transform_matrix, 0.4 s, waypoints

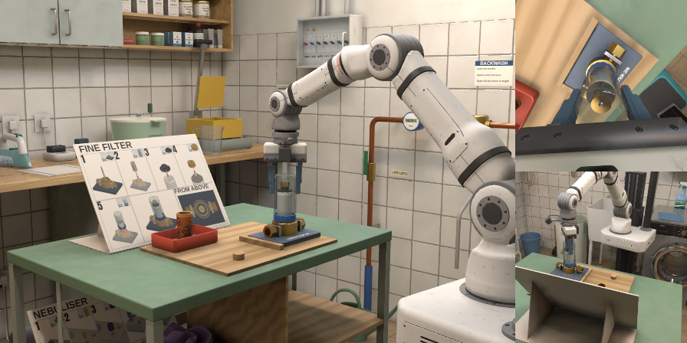R 700 0 145, 0 1 -100, -67 -74 0, 58. Camera -574 1091 441, 78 -61 -15, -62 -79 0
matrix: 0.743 -0.669 0.000 0.700 -0.669 -0.743 0.006 0.000 -0.004 -0.004 -1.000 0.145; gripper: 0.058

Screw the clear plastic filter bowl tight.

matrix: -0.150 -0.989 0.003 0.700 -0.989 0.150 -0.009 0.001 0.009 -0.004 -1.000 0.146; gripper: 0.048
